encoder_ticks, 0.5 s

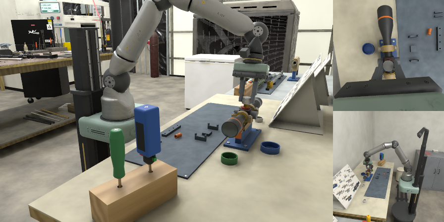R joints -9 28 3 90 -17 67 109, 576 49 142, -1 -26 -97, -100 1 1, 29. Torso joints 470. Base. Camera 785 -859 378, -48 82 -30, 87 50 -2
1944,2367,2079,3068,1853,2807,3294,29,470,0,0,2048

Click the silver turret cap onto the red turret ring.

1941,2380,2074,3084,1847,2780,3303,0,470,0,0,2048
